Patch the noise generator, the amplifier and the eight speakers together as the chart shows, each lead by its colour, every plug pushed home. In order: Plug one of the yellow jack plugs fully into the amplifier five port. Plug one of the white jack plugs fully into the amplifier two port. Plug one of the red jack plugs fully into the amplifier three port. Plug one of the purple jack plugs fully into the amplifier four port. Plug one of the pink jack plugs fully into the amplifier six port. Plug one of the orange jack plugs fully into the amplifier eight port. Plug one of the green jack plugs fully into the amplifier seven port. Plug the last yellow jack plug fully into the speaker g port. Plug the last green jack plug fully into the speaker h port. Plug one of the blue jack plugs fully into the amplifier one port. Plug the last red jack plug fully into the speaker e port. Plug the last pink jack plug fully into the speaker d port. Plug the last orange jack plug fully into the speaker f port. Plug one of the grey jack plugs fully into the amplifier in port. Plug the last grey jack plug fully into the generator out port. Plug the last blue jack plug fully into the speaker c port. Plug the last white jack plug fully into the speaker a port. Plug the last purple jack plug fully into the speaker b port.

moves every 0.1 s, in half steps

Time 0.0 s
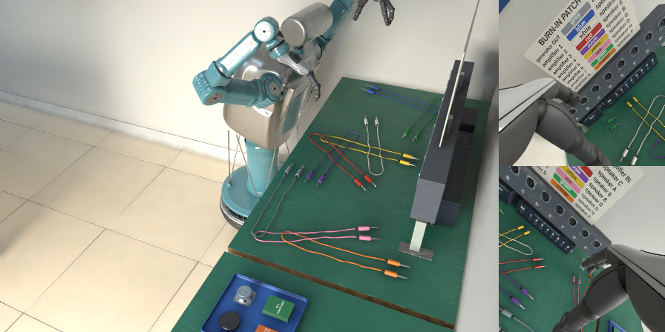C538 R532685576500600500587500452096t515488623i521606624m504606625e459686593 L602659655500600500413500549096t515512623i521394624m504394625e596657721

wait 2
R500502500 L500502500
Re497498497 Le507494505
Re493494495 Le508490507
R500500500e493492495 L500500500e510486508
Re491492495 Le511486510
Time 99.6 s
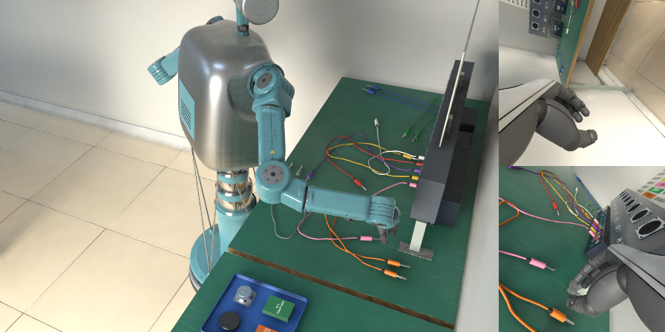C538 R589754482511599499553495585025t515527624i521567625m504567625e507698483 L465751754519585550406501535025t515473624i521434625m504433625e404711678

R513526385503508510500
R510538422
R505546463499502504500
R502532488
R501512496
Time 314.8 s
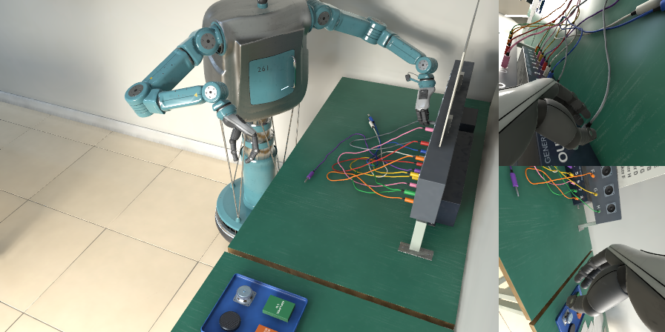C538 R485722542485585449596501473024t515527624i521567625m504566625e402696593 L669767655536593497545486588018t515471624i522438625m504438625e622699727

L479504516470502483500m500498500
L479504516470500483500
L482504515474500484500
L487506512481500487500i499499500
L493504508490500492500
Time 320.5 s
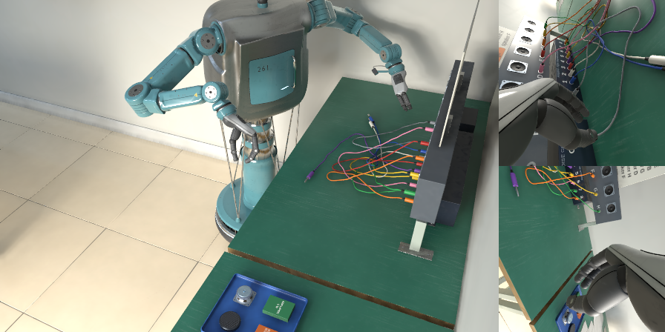C538 R485722542485585449596501473024t515527624i521567625m504566625e402696593 L649754664544590497506501600025t515473625i521434626m504434625e601700754

L465508513497438514500e438582488
L465508513495438513500
L465510513495438513500
L465510513493438512500
L465510515492440510500
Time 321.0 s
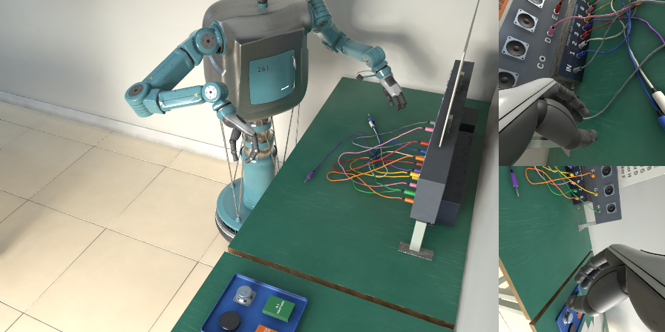C538 R485722542485585449596501473024t515527624i521567625m504566625e402696593 L640757668529595514451502587025t515473625i521434626m504434625e585720748

L467508515492440510500
L467508515490440509500
L466508517488438508500
L463510518489438507500
L464508516487440506500
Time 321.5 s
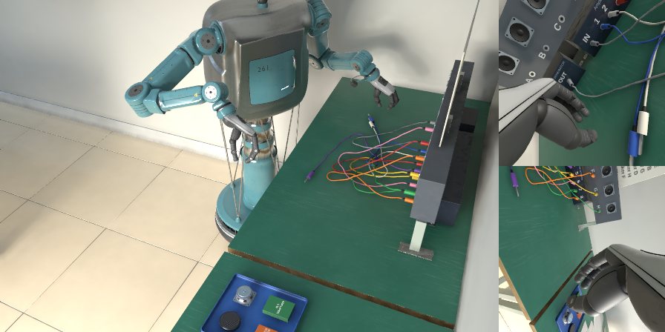C538 R485722542485585449596501473024t515527624i521567625m504566625e402696593 L630759673513598516412503547025t515473625i521434626m504434625e568733738

L464510516488440504500e449522466
L464510516489440502500e473508488
L466508517487442500500e489500500
L468510518487448500500e492498504
L475520521492462499500e495492513
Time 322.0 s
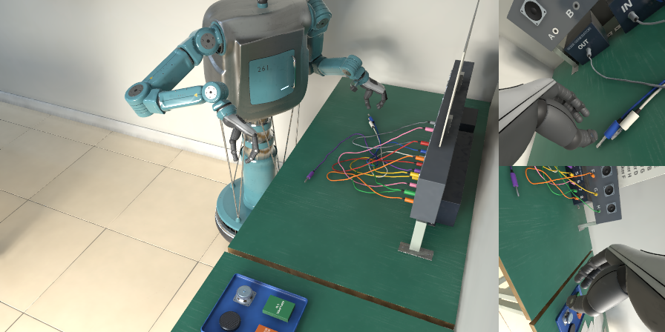C538 R485722542485585449596501473024t515527624i521567625m504566625e402696593 L621761677505599509400505501025t515473625i521434626m504434625e560736734

L484526520496476500500e498488523
L493520514e502490518
L498508506500496500500e502496507
hold
L500498500500500500500
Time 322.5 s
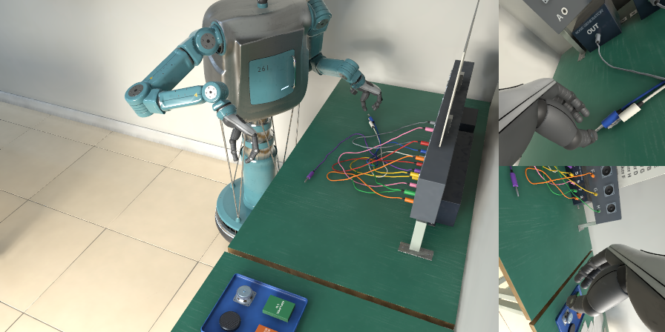C538 R485722542485585449596501473024t515527624i521567625m504566625e402695593 L618765680504600507401505485025t515473625i521434626m504434625e559734737

L500500500
L501510503500502500500t500499500i500502500
L504528506500504500500t501488497i500509498m500504499
L504538508t500497500i500503500m500502500
L504534508500502500500t500491497i500506498m500503499
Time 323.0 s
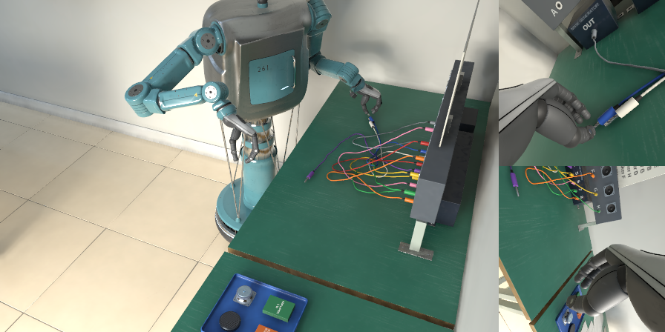C538 R485722542485585449596501473024t515527624i521567625m504566625e402696593 L619771681504600507401505487015t516467624i521439625m504436625e558733739

L500528504t502479492i500514495m501507497
L499524502t500499500i500501500m500501500
L500518500t501492497i500505498m500503499
Lt499512504i500492502m500497502
Lt499512503i500492502
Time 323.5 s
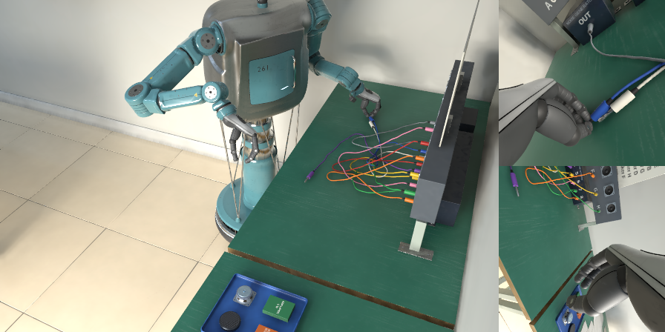C538 R485722542485585449596501473024t515527624i521567625m504566625e402696593 L619775682504600507401505487007t516462622i521442624m504439624e557732740

Lt499514504i500491503
Li500497501
Lt500509502i500501500
L498504499t500498501i500506499m500504500
Lt500497501i500506500
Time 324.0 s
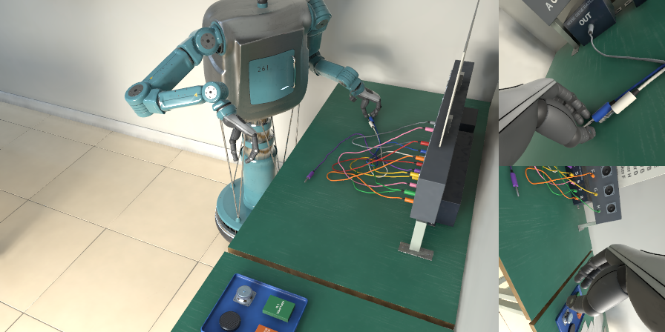C538 R485722542485585449596501473024t515527624i521567625m504566625e402696593 L619775681504600507401505487013t515467624i521439625m504439625e557732740

Lt500496500i500505500m500505500
Lt500495500i500505500m500505500
Lt501494500i500506500m500505500
Li500505500m500505500
L502506501500500500500t501493499i500505500m500505500
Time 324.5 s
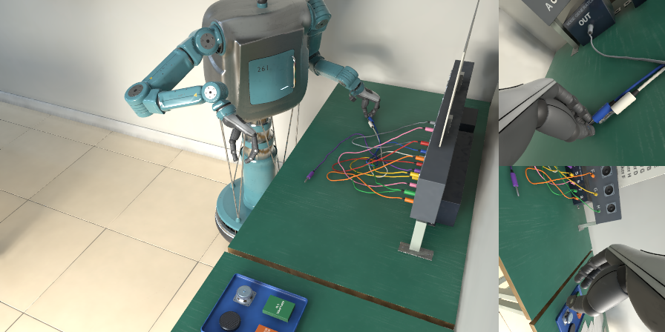C538 R485722542485585449596501473024t515527624i521567625m504566625e402696593 L619775681504600507401505487003t514464626i521446626m504446626e557732739

Lt501494498i500502499m500500499
Lt501490497i500505498m500500499
hold
L506504502500502500500
L516500504500506500500i499506498m500502500
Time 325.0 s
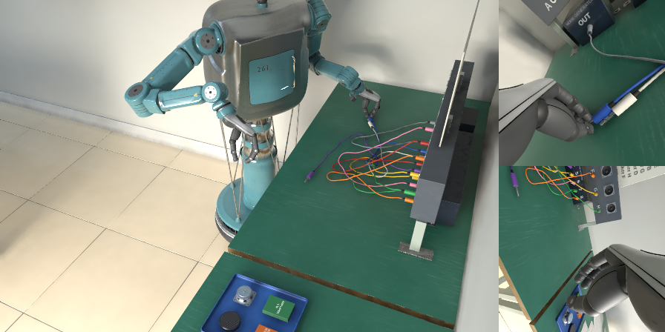C538 R485722542485585449596501473024t515527624i521567625m504566625e402696593 L619775681503600506401504488000t514462625i522447626m504446625e557732740

L526498505501512498500
L534500506501516498500
L536502507500516500500
L538506508502516501500t502494498e535482521
L531508507500512500500e529484519
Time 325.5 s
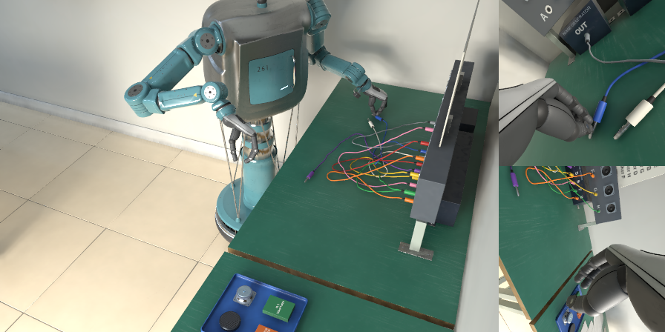C538 R484722542485585449596501473024t515527624i521567625m504566625e402695593 L627773683505600506400505502000t513460624i521450625m504448625e564729744

L519510505500506500500
hold
hold
Lt502493498
L502508501
L500490500t502497499i500499500m500497500
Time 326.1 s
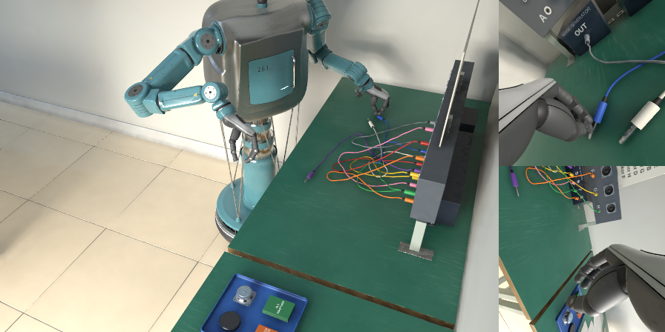C538 R485722542485585449596501473024t515527624i521567625m504566625e402696593 L629773683505600506400504503000t514460624i521450625m504448625e566728746

L498470499500498500500t502506500i500491501m500491501
L498464493500488500500t501513501i500484501m500487501
L500476487500476500500t501513500i500487500m500489500
L502488484500468500500m500493500
L502494484501466498500t500504500
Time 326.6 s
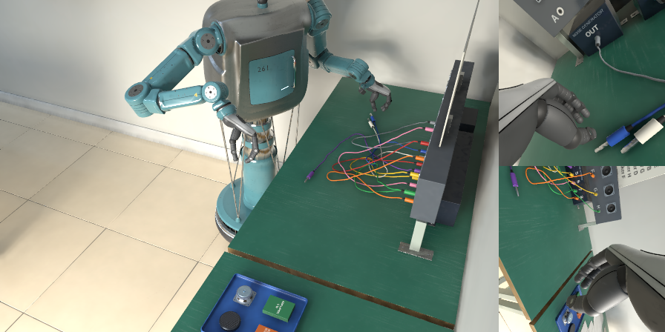C538 R485722542485585449596501473024t515527624i521567625m504566625e402696593 L628767681503600506401504488021t515471624i521435625m504435625e567733739

L502494484501466498500
L502494484502468501500
L503494486502470501500
L502496488500474500500e512514457
L501498492500484500500
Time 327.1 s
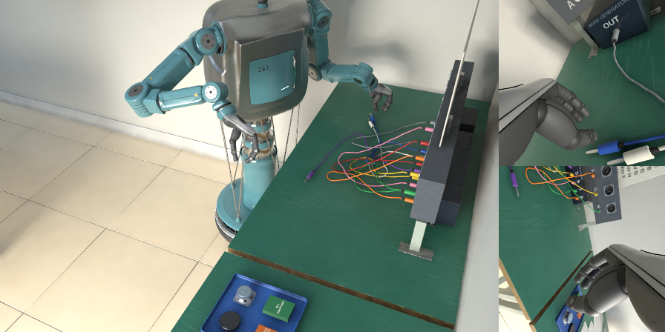C538 R485722542485585449596501473024t515527624i521567625m504566625e402696593 L629766677502600507408505461024t515473624i521434625m504434625e568739724

hold
hold
hold
L493502502500510500500
L488504504500518500500
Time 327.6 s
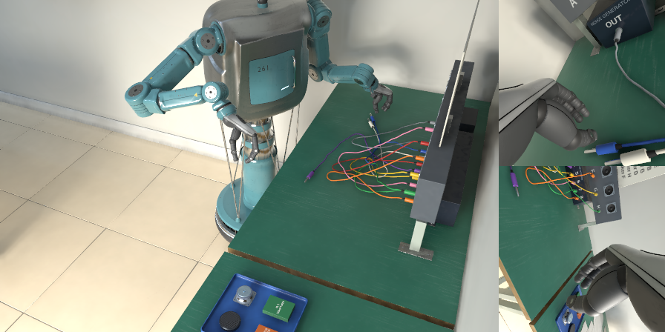C538 R485722542485585449596501473024t515527624i521567625m504566625e402696593 L629766677502600508408505461024t515473624i521434625m504434625e569739724

L485506507500526500500
L482508508500528500500
L480506508500530500500
L483506506500528500500
L485508507500528500500
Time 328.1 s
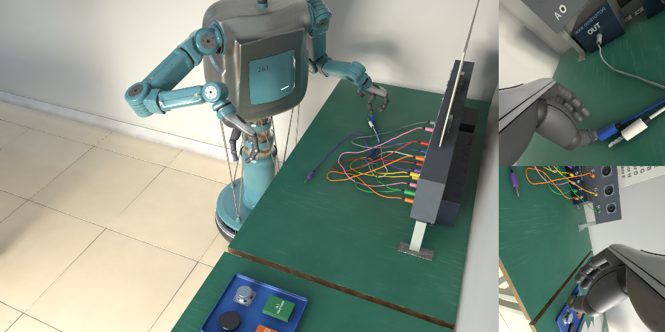C538 R485722542485585449596501473024t515527624i521567625m504566625e402696593 L624767679504600507401505485024t515473624i521434625m504434625e565734736

L485512507499524502500
L490520505499516502500
L495528502e496490516
L500528500
L501524498
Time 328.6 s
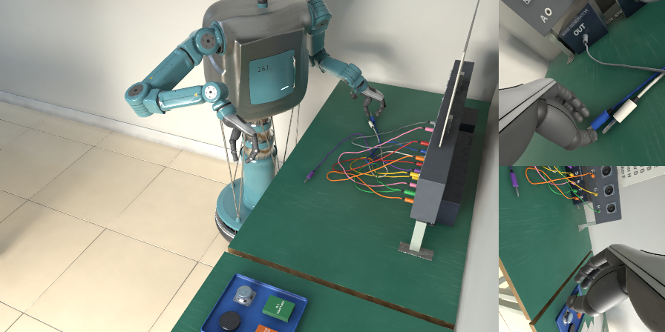C538 R485722542485585449596501473024t515527624i521567625m504566625e402695593 L622773679504600507400504497024t515473624i521434625m504434625e564731742

L501514492
L499506485
L499502480
L498502478
L497504480
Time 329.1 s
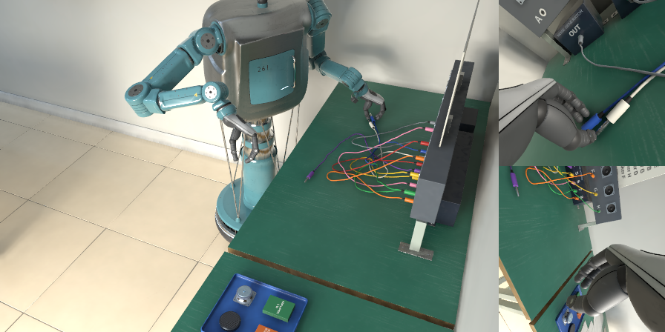C538 R485722542485585449596501473024t515527624i521567625m504566625e402696593 L622775676504600506400504497024t514472624i521434625m504434625e564733738

L496504483
L497504490t503501500
L500504496
Lt504502501
hold
Lt505502501
Lt503496500i500505500m500505500
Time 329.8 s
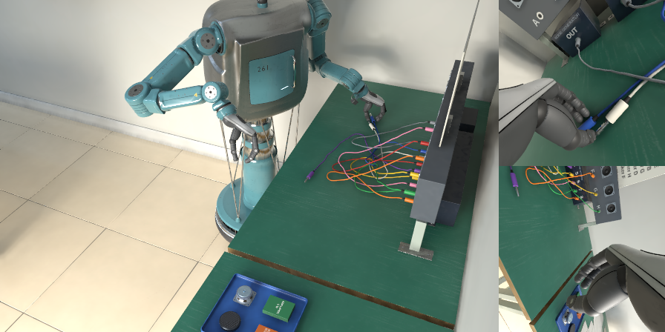C538 R485722542485585449596501473024t515527624i521567625m504566625e402696593 L621775674504600506400504497023t513472624i521434625m504434625e564734737

Lt502496500
Li500505500m500505500
Lt502495500i500505500m500505500
Lt502495500i500505500m500505500
Lt502495500i500505500m500505500
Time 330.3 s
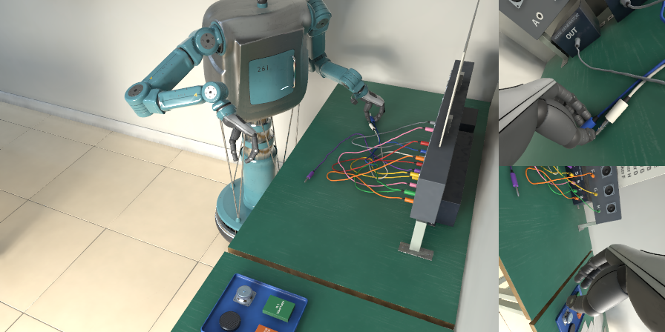C538 R485722542485585449596501473024t515527624i521567625m504566625e402696593 L621775673504600506400504497013t513469625i521442626m504441626e564734736

Lt502494500i500505500m500505500
Lt502497500i500501500m500501500
Lt502490497i500505498m500502498
L502506501501500498500t503483494i500509496m500504497
Lt504479493i499512495m500506497
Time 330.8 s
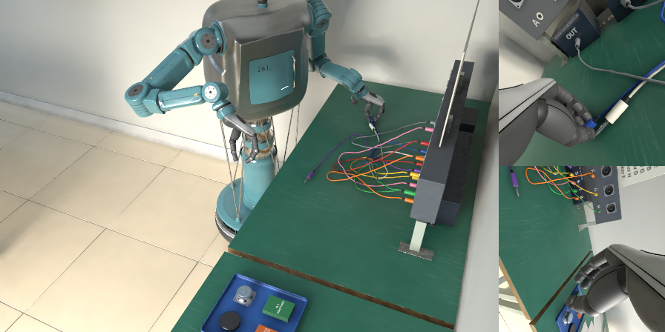C538 R485722542485585449596501473024t515527624i521567625m504566625e402696593 L621775673504600506400504497009t513468625i521444625m504443625e564734736

hold
L499494502m500506497
L499478502
L502456501
L502438501e520500497
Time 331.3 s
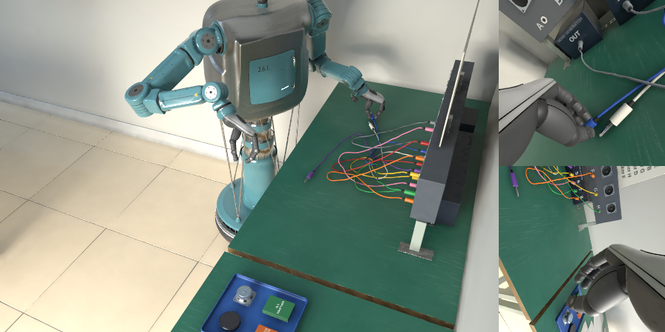C538 R485722542485585449596501473024t515527624i521567625m504566625e402696593 L621770673504600506400505497008t514467624i520444625m504444625e565734736

L500444500e520500497
L500470500
hold
hold
hold
